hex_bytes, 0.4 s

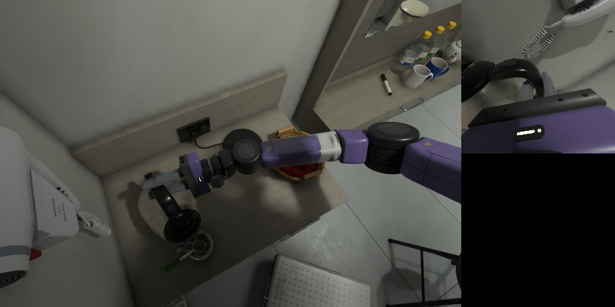R -194 569 197, -94 13 -30, -26 -86 43, 22. Camera 806, 2 88 47, 100 -2 0

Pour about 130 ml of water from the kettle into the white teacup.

800800800800800800FFF
